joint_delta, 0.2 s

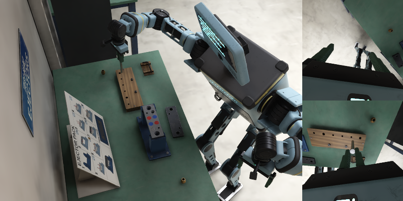R joints 143 94 -95 105 93 -109 15, 364 -560 180, 0 -1 -100, -7 -100 1, 16. L joints 146 72 -84 115 -67 115 -122, 387 372 278, -1 0 -100, 17 -99 0, 110. Torso joints 375. Base. Camera 1078 646 1510, -38 -51 -77, -79 62 -1

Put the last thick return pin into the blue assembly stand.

R495462524551542491597484 B500500500
